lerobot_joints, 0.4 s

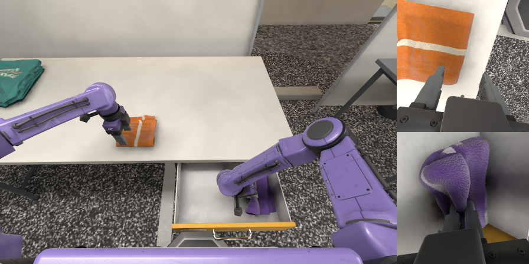R joints 83 18 38 102 -82 -94 125, 339 -240 678, 1 -63 -78, 1 -78 63, 12. L joints 91 59 78 98 -63 -93 -22, 517 295 882, 0 0 -100, -100 -1 0, 59. Torso joints 748. Base. Head 0 54. Camera 123 0 1454, 58 0 -81, 0 -100 0
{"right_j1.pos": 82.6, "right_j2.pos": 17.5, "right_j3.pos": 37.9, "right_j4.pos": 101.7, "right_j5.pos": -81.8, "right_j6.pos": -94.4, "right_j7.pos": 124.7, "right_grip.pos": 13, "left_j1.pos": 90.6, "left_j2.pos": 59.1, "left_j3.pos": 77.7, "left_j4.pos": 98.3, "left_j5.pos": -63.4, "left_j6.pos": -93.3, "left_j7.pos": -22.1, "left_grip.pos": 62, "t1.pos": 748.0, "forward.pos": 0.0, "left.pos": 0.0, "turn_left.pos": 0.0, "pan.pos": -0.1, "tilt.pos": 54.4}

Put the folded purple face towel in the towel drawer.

{"right_j1.pos": 82.8, "right_j2.pos": 18.0, "right_j3.pos": 37.4, "right_j4.pos": 101.9, "right_j5.pos": -82.1, "right_j6.pos": -94.5, "right_j7.pos": 124.5, "right_grip.pos": 8, "left_j1.pos": 90.7, "left_j2.pos": 59.0, "left_j3.pos": 77.7, "left_j4.pos": 98.3, "left_j5.pos": -63.4, "left_j6.pos": -93.4, "left_j7.pos": -22.1, "left_grip.pos": 62, "t1.pos": 747.3, "forward.pos": -0.2, "left.pos": 0.0, "turn_left.pos": 0.0, "pan.pos": -0.2, "tilt.pos": 54.4}
